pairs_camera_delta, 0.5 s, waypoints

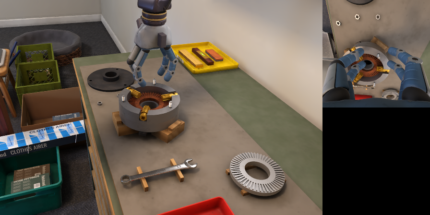R -25 -86 772, -5 82 57, 87 -24 42, 55, tips 19 -36 146, 18 36 147, -18 36 146, -18 -36 147. Base. Camera 483, 4 -83 -56

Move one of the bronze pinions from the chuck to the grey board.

position x=+52 y=+37 z=-47 rotation rx=-0.7 ry=+6.6 rz=+4.2 grip=+1 thumb thumb_x=+0 thumb_y=+0 thumb_z=+0 index index_x=+0 index_y=+0 index_z=+0 middle middle_x=+0 middle_y=+0 middle_z=+0 ring ring_x=+0 ring_y=+0 ring_z=+0 | base forward=+0 left=+0 turn_left=+0.0
